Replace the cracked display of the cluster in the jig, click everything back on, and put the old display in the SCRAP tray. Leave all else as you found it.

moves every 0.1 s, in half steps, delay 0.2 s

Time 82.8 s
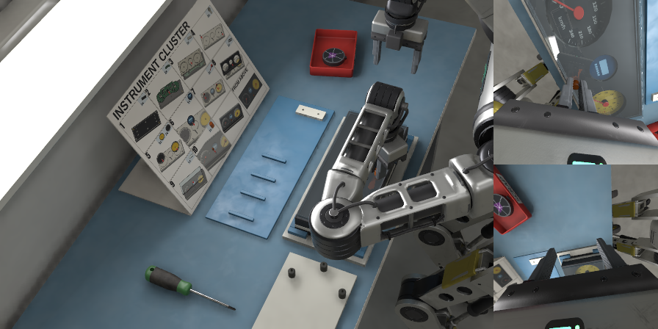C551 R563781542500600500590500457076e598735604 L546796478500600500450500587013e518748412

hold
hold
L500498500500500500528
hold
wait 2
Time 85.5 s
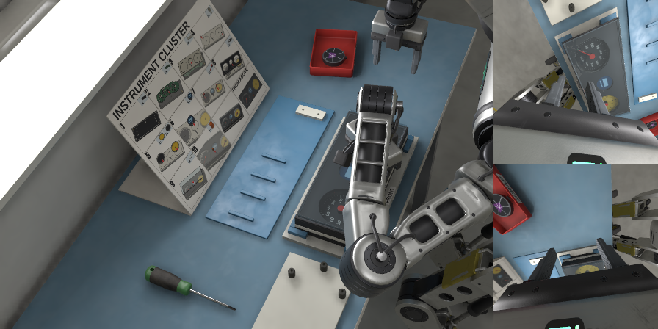C551 R562781543500600500590500457076e598735604 L539776457500600500450500587041e529738387

hold
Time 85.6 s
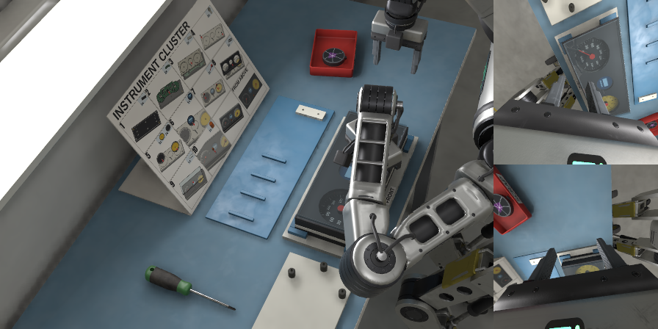C551 R562781543500600500590500457076e598735604 L539776457500600500450500587041e529738387

done
